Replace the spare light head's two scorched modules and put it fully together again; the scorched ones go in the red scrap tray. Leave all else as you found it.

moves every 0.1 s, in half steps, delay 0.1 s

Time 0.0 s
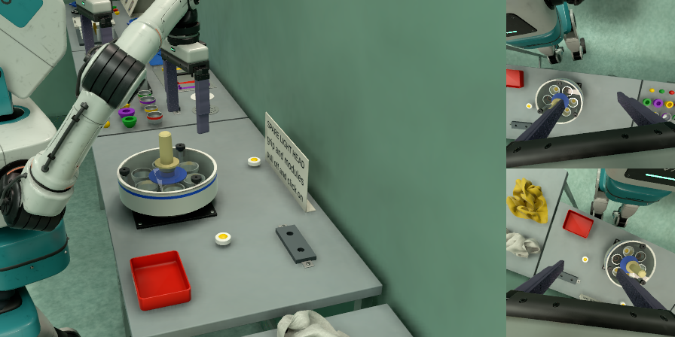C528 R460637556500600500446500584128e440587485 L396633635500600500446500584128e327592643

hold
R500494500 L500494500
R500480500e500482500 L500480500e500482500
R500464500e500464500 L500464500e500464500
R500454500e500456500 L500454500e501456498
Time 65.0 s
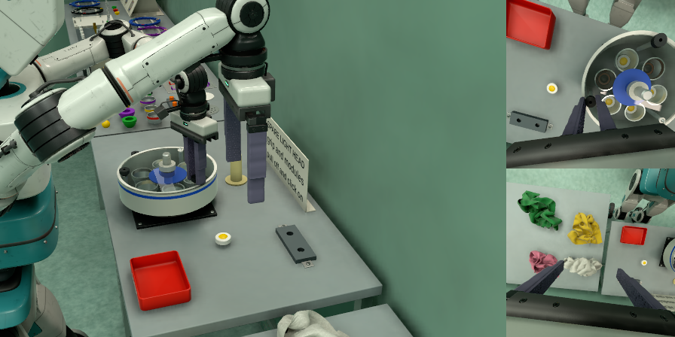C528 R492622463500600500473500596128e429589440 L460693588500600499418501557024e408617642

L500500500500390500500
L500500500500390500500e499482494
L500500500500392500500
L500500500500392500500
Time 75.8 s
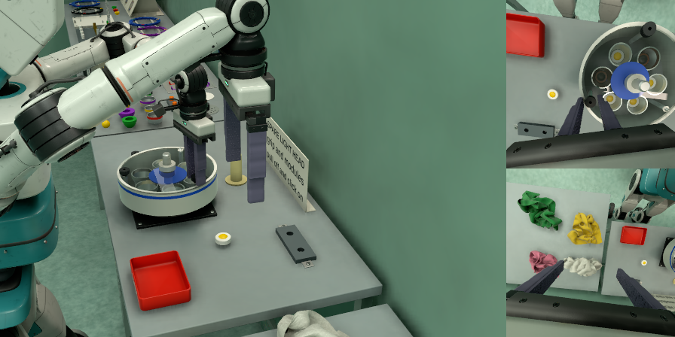C528 R492622463500600500473500596128e429589440 L460692588500600499463500593034e408620643

L500500500500606500483
L500500500500592500500
L499502502500570500500
L500500500500538500500
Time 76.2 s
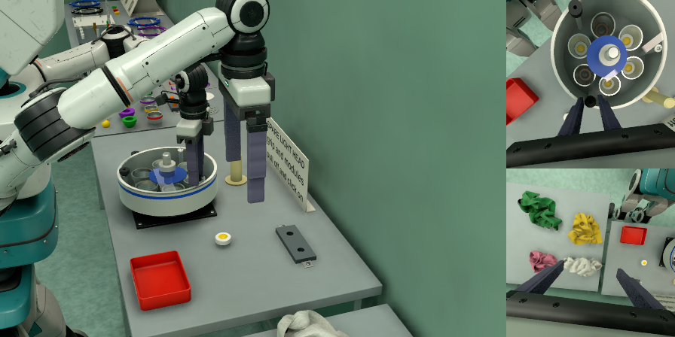C528 R492622463500600500473500596128e429589440 L460692588500600499535501594027e408622643

hold
L499500502501502498500
hold
L499500502502500501490
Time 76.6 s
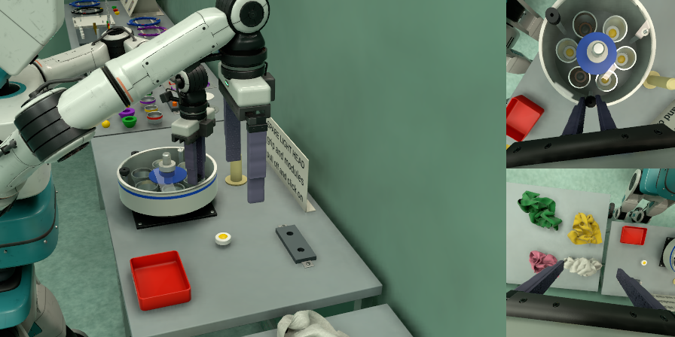C528 R492622463500600500473500596128e429589440 L460692588500600500545500589025e408622643

hold
hold
L499500502500472500500
L499500502500442500500e500488497
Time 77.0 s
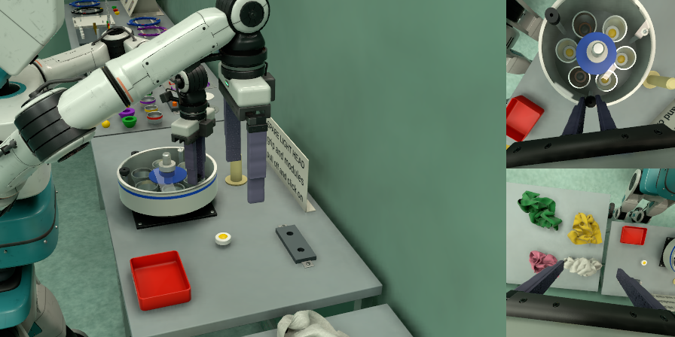C528 R492622463500600500473500596128e429589440 L460692588500600500542500591025e408622643

L499500502502416501500
L499500502502398501500
L500500500500392500500
L500500500500392500500e497484497
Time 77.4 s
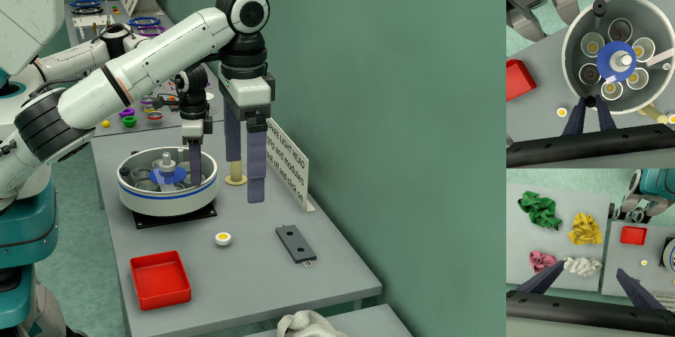C528 R492622463500600500473500596128e429589440 L460692588500600500477500597025e408620643

L500500500500390500500
L500500500500390500500
L500500500500390500500
L500500500499390502500
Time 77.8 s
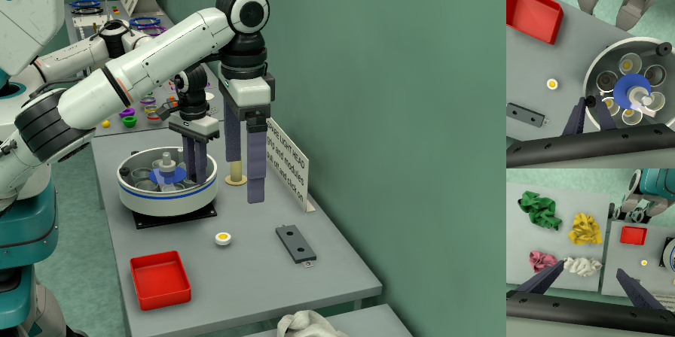C528 R492622463500600500473500596128e429589441 L460692588500600500412500548025e408617642

L500500500499392502500e498484496
L500500500500392500500
L500500500500390500500
L500500500500390500500
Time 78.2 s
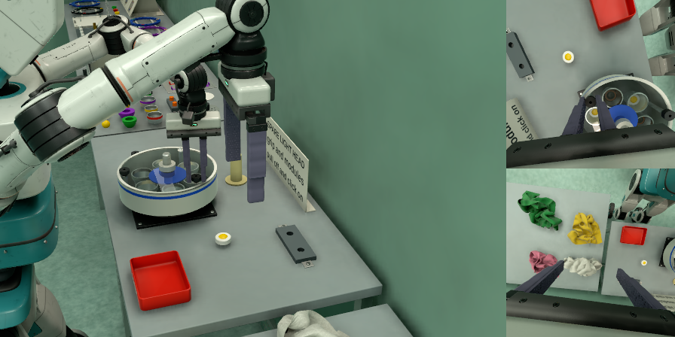C528 R492622463500600500473500596128e429589440 L460692588500600500405500468025e407613641

L502500501500390500500e498482493
L502500501500390500500
L502500501500392500500
L502500501500392500500
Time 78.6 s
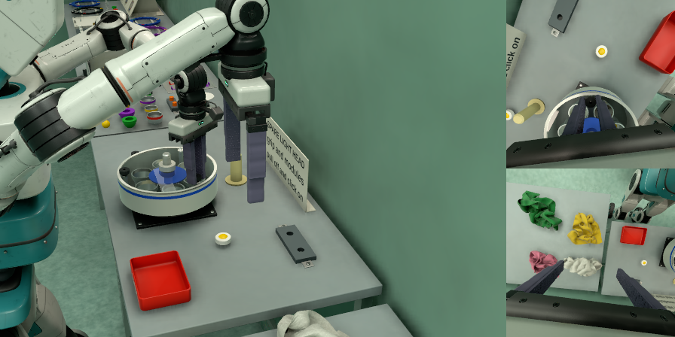C528 R492622463500600500473500596128e429589440 L460692588500600500461500408025e407610640

L502500501500390500500e498478490
L502500501500390500500
L502500501500390500500
L502500501500390500500
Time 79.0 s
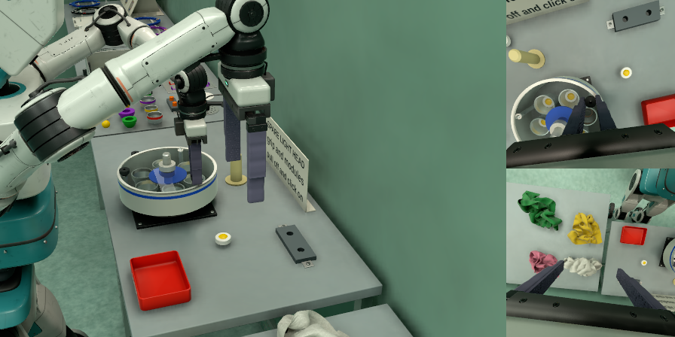C528 R492622463500600500473500596128e429589440 L460692588500600500541500409025e407606637

L502500501500392500500e497478487
L502500501500392500500
L502500501500390500500
L502500501500394500500
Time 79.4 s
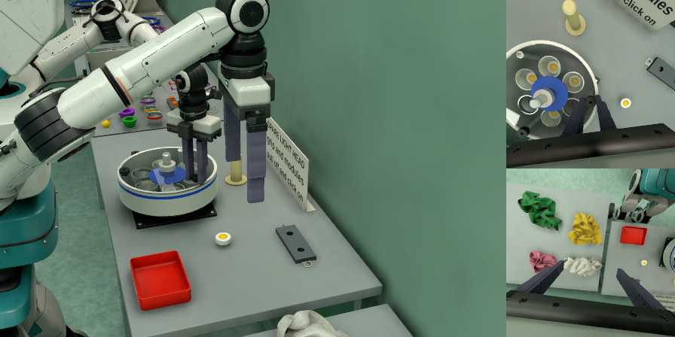C528 R492622463500600500473500596128e429589440 L460692588500600500595500469025e406601635

L502500501500410500500e495476483
L502500501500434500510
L500500503500488500500
L500500503500540500500
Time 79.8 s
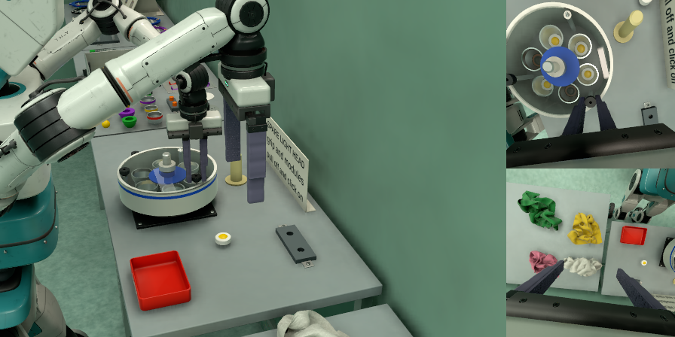C528 R492622463500600500473500596128e429589440 L460692588499600500597501526025e406598632

L500500500500578500500
L500500500500600500500
L500502500500606500500
L500500500500606500500
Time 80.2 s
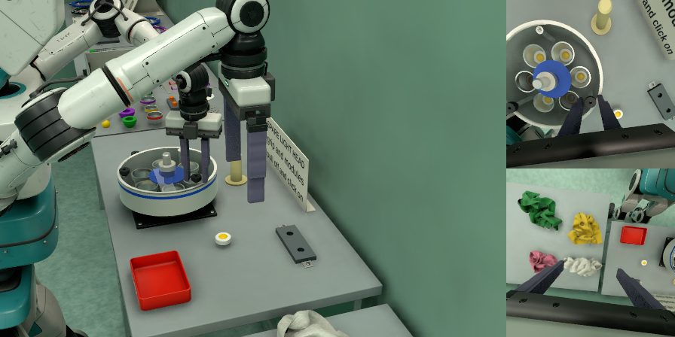C528 R492622463500600500473500596128e429589441 L460692588500600500594501466035e406603635

L500500500500606500500
L500500500498606499500e500516513
L500500500498606499500
L498500499500606500500
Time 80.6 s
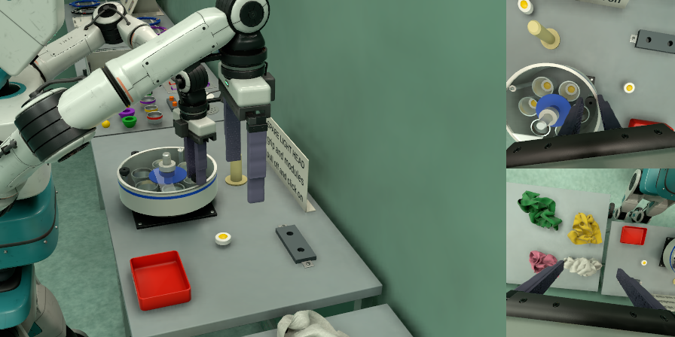C528 R492622463500600500473500596128e429589440 L460692588500600500540500408035e407607638

L500500500500606500500
L500502500500606500500
L500500500500606500500
L500500500500606500500e502512504
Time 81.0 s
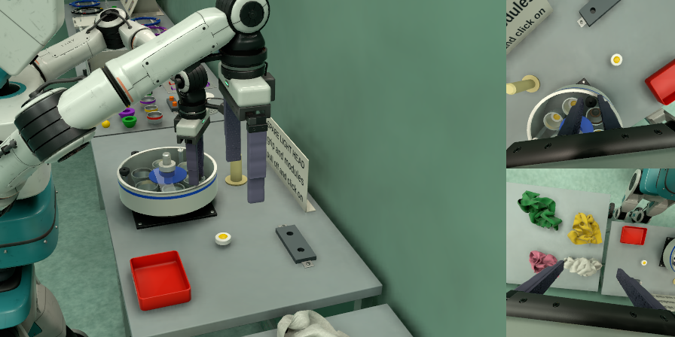C528 R492622463500600500473500596128e429589440 L460692588500600500461500408035e407611640

L500500500500604500500
L500500500500604500500
L500500500500606500500
L500500500500606500500e500508503
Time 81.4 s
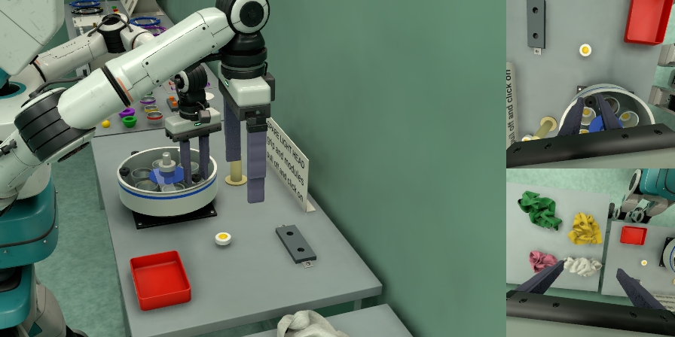C528 R492622463500600500473500596128e429589440 L460692588500600500407500464035e408615641

L500500500500606500500
L500500500500606500500
L500500500500606500500
L500502500500606500500
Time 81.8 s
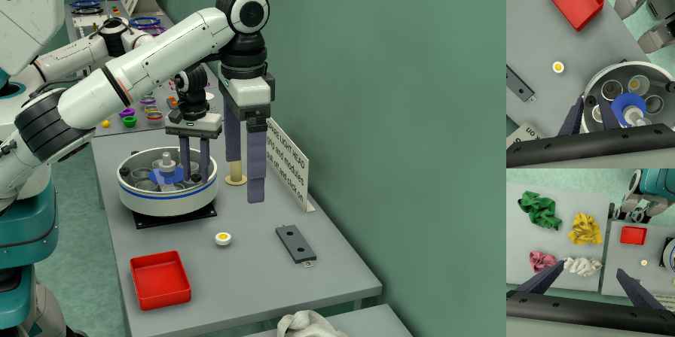C528 R492622463500600500473500596128e429589440 L460692588500600500410500543035e408617642

L500500500500606500500
L500500500500606500500e503506500
L500500500500606500500
L500500500500602500483
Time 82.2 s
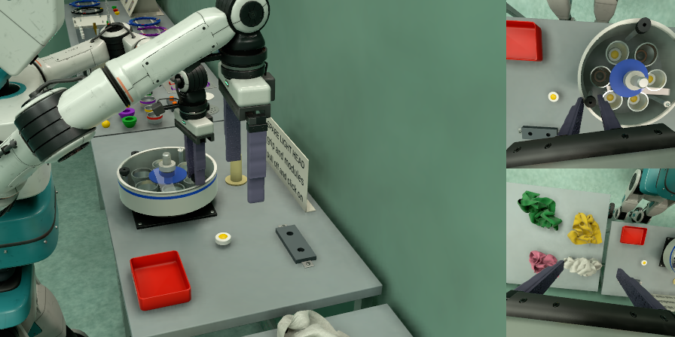C528 R492622463500600500473500596128e429588440 L460692588500600500469500595035e408620643

L500500500500586500500
L500500500500568500500
L499500502502538501500
L499500502500512500500
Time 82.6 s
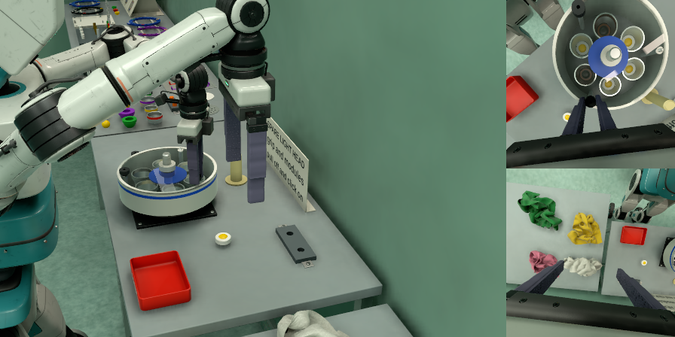C528 R492622463500600500473500596128e429588440 L460692588500600499527501596025e409622643

hold
L499500502501500498490
hold
hold
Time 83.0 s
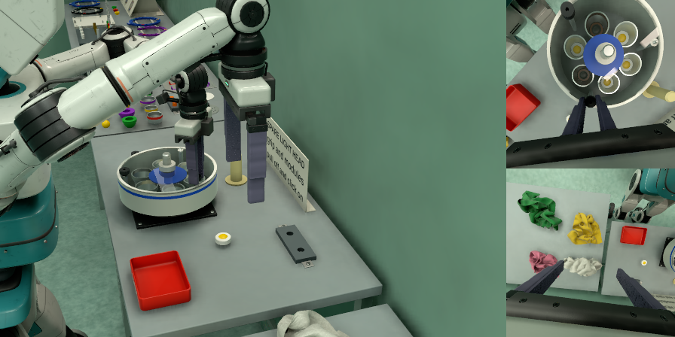C528 R492622463500600500473500596128e429588440 L460692588500600500530500596025e408622643

L499500502502472501500
L499500502502442501500e501490496
L499500502500420500500
L499500502502404501500
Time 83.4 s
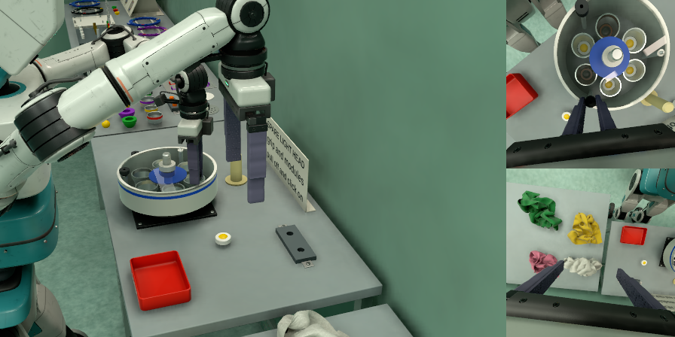C528 R492622463500600500473500596128e429589440 L460692588500600500501500600024e408620643

L499500502502396501500
L500500500500396500500e498484496
L500500500500396500500
L500500500500394500500
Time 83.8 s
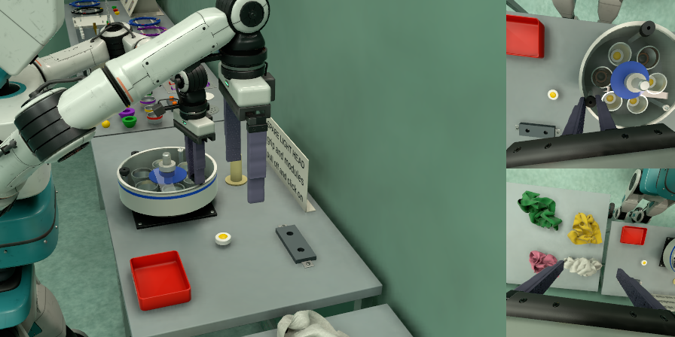C528 R492622463500600500473500596128e429589441 L460692588500600500430500572024e408618642

L500500500500394500500
L500500500500396500500e498484496
L500500500500396500500
L500500500500394500500
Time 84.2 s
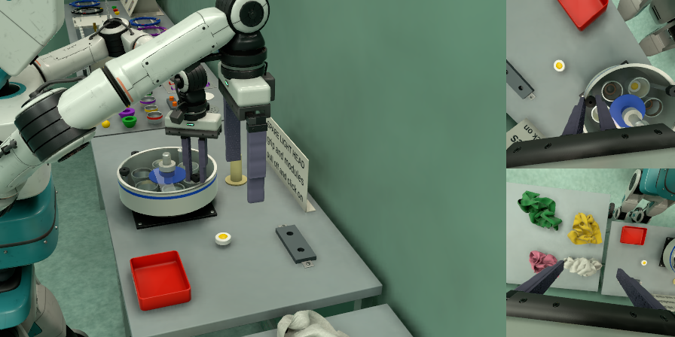C528 R492622463500600500473500596128e429589441 L460692588500600500400500500024e408615641

L500500500500394500500
L500500500500396500500e498480493
L500500500500396500500
L502500501500394500500
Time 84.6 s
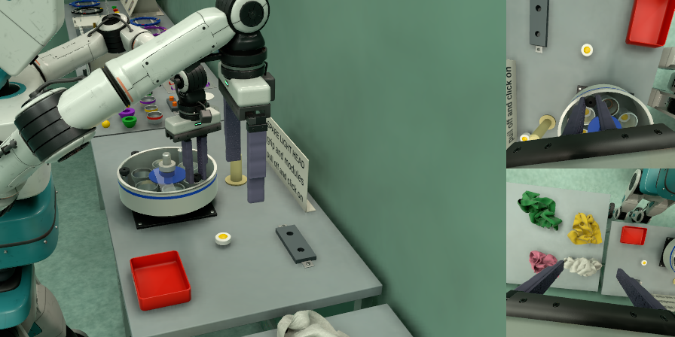C528 R492622463500600500473500596128e429589440 L460692588500600500430501428024e407611640

L502500501500394500500
L502500501500396500500
L502500501500396500500e496480492
L502500501500394500500
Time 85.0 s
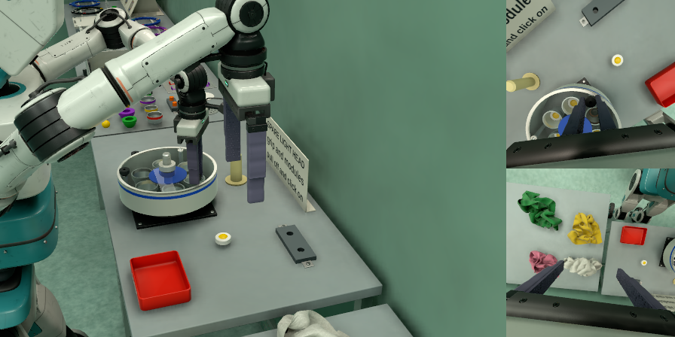C528 R492622463500600500473500596128e429589440 L460692588500600500503500400024e407608638

L502500501500394500500
L502500501500396500500
L502498501500396500500
L502498501500394500500e494474488
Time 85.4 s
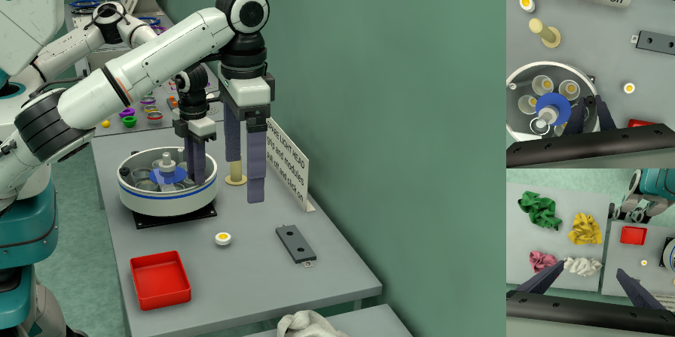C528 R492622463500600500473500596128e429589441 L460692588500600500574501433024e407604636

L500496500501394498500
L500496500501398498500
L500496500500414500500
L500496500499434502500
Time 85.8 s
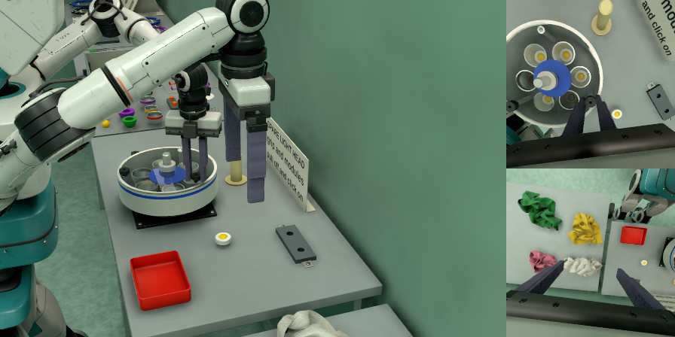C528 R492622463500600500473500596128e429589440 L460691588500600500600500504024e405599633

L500498500500464500500
L500500500500488500500
hold
hold
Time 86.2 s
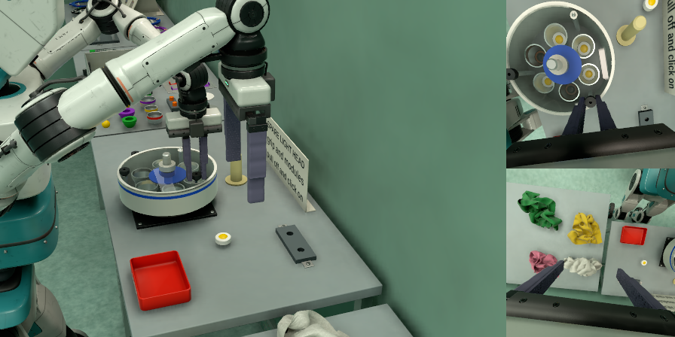C528 R492622463500600500473500596128e429589440 L460691588500600500596500528024e405598633

L500490500
L501478496500504500500
L509474482500520500500
L516478467500540500500
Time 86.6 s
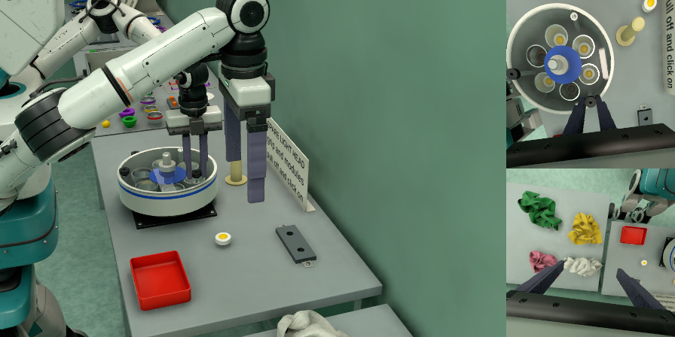C528 R492622463500600500473500596128e429589440 L461688588500600500597500524024e405597632

L517488457500564500500
L515500453501586498500
L509512451501598498500
L502520450500602500500
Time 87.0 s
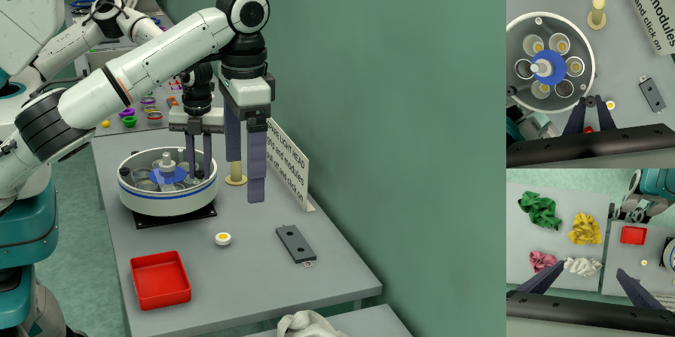C528 R492622463500600500473500596128e429589440 L464686578500600501596500470024e411601626

L495528455498604499500e521526484
L490532461498604499500e517524488
L485534465500604500500
L482538468500602500500
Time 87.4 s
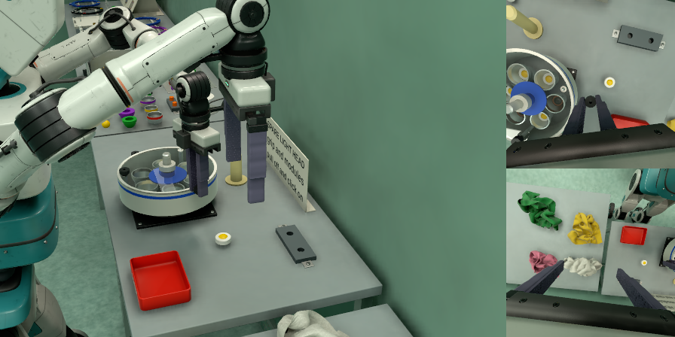C528 R492622463500600500473500596128e429589440 L462692568500600500546500411024e415608623

L481542472498602499500
L480544476497604500500
L482546481499604502500
L484548485500600500500
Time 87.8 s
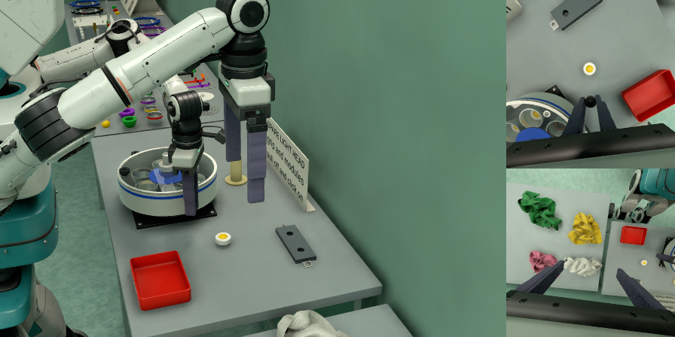C528 R492622463500600500473500596128e429589440 L458702562500600500469500405024e418616623

L487550487500590500500
L492550491500576500500e509528492
L495548496500550500500
L497544500500524500500
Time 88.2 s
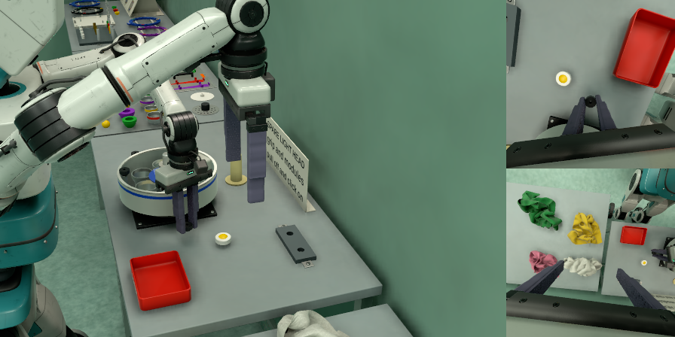C528 R492622463500600500473500596128e429589440 L456713560500600500419500442024e420623622

L498532499500510500500
L500520500500502500515
L500510500
hold
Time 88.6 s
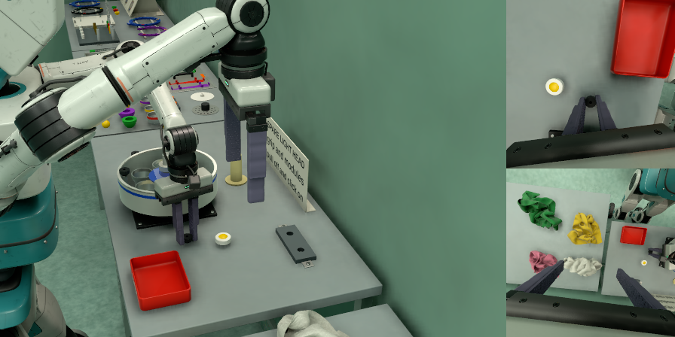C528 R492622463500600500473500596128e429589440 L456719560500600500415500447024e421626621

hold
hold
hold
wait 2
L500490500
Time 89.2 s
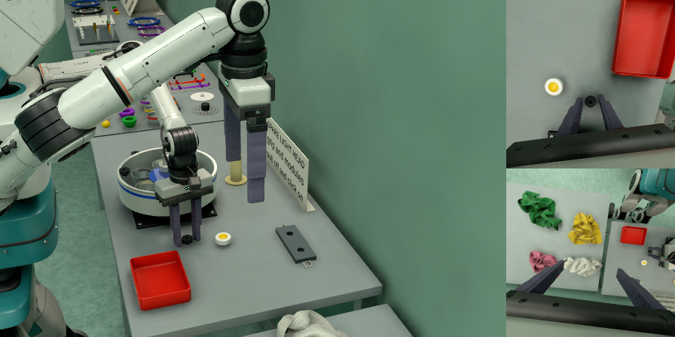C528 R492622463500600500473500596128e429589440 L456719560500600500415500447039e421626621

L500476500
L500456500
L499440502500502500500
L499426502500506500500
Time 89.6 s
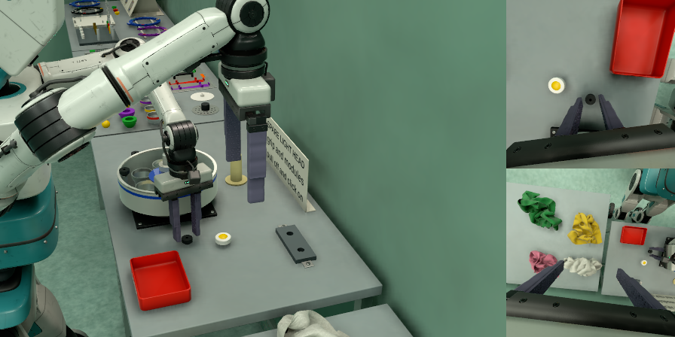C528 R492622463500600500473500596128e429589440 L456712560500600500415500447039e420621623

L495420506500514500500
L484422513500536500500
L474430523500562500500
L464440532500584500500
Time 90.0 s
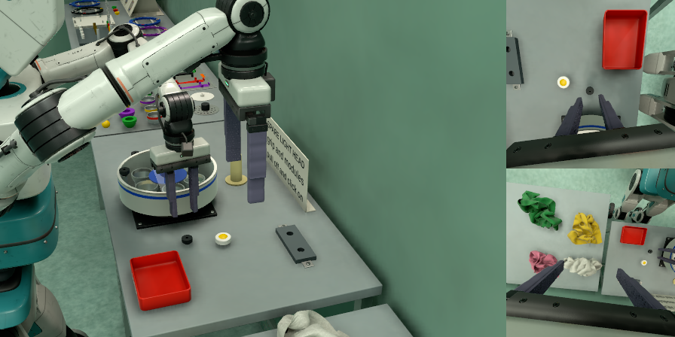C528 R492622463500600500473500596128e429589440 L453695562501600499406500466039e415613628

L454450540502598501500e468484549
L449462547502604501500e464490553
L444472550502606501500e461500558
L442480553502606501500e458508558
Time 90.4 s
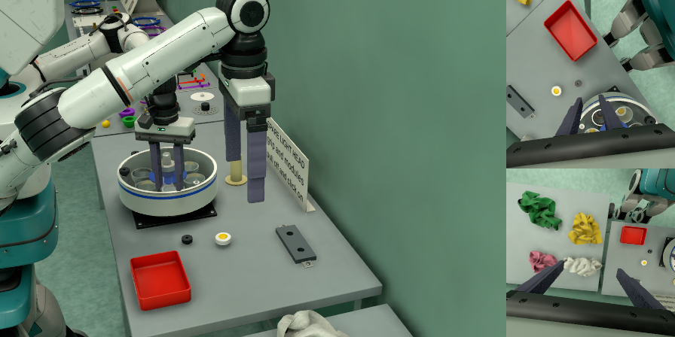C528 R492622463500600500473500596128e429589440 L443685571501600500408501539039e407611640

L442486553500606503500e455514559
L442492553500606503500e452516556
L439498553502606501500
L439502553502606501500
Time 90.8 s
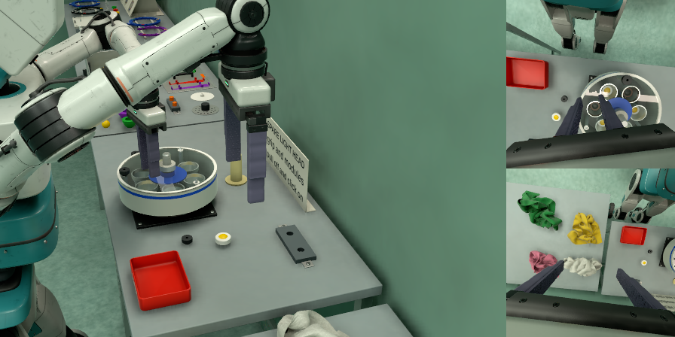C528 R492622463500600500473500596128e429589440 L430682583500600499465501594039e396615653

L442506553502604501500
L443508551502600501500e441524545
L448512545502592501500e441518537
L465512531502568501500
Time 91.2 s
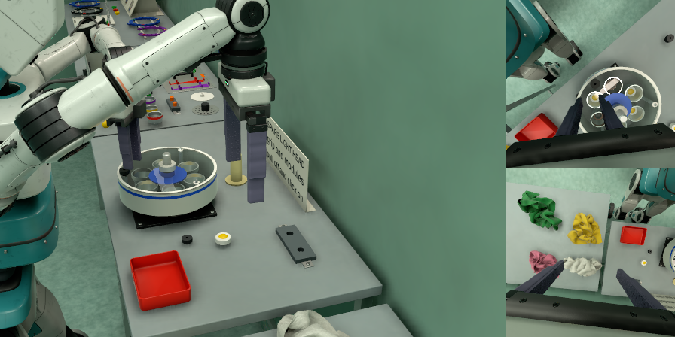C528 R492622463500600500473500596128e429589440 L417683595501600500541500591039e383621664

L483510517500542503500
L494506508500520503500
hold
L499500502
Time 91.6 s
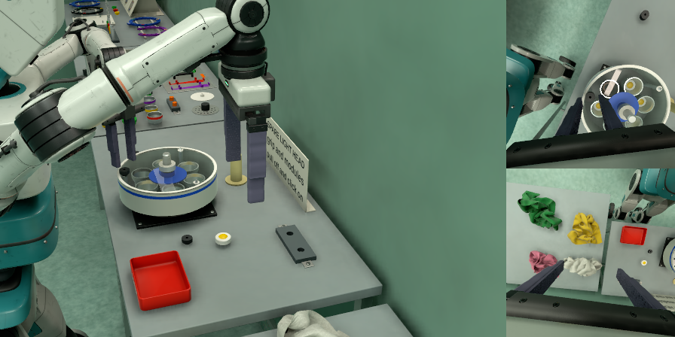C528 R492622463500600500473500596128e429589440 L413685598499600500565501576039e380623665

L499500502
hold
hold
hold
L500510500501500498500
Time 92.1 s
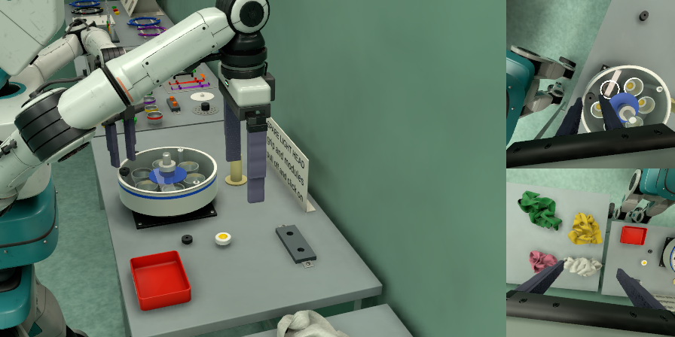C528 R492622463500600500473500596128e429589440 L413685599499600500564500577039e380623666

L498520499
L498528499
L500530500
L500526500
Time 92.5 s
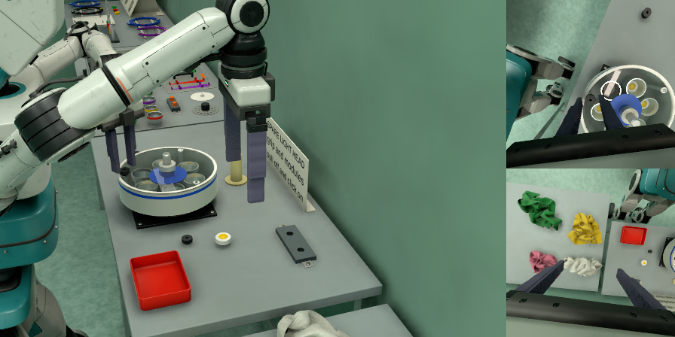C528 R492622463500600500473500596128e429589440 L413691598500600501564500577039e380625666

L500516500
hold
L500502500
L500500500498500499478
